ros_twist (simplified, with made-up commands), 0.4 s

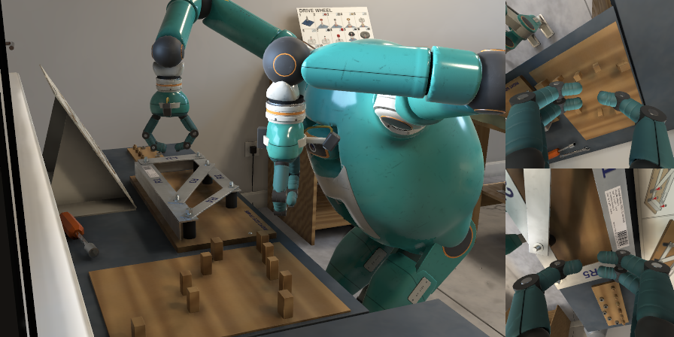R 461 -166 84, 0 1 -100, 96 -28 0, 19, tips 0 -18 129, 12 18 130, -12 18 130. L 430 402 137, 0 -1 -100, 51 86 -1, 19, tips 0 19 129, 12 -18 131, -12 -17 130. Base. Camera 830 1262 504, -36 -88 -30, -93 37 1

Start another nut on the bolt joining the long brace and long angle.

right_twist: {linear: {x: -0.039, y: -0.272, z: -0.007}, angular: {x: 0.00, y: -0.02, z: 1.13}}
right_gripper: {position: 0.019}
right_thumb: {thumb_x: 0.000, thumb_y: 0.000, thumb_z: 0.000}
right_index: {index_x: 0.000, index_y: 0.000, index_z: 0.000}
right_middle: {middle_x: 0.000, middle_y: 0.000, middle_z: 0.000}
left_twist: {linear: {x: 0.000, y: 0.000, z: 0.000}, angular: {x: 0.00, y: 0.00, z: 0.00}}
left_gripper: {position: 0.019}
left_thumb: {thumb_x: 0.000, thumb_y: 0.000, thumb_z: 0.000}
left_index: {index_x: 0.000, index_y: 0.000, index_z: 0.000}
left_middle: {middle_x: 0.000, middle_y: 0.000, middle_z: 0.000}
cmd_vel: {linear: {x: 0.000, y: 0.000}, angular: {z: 0.000}}
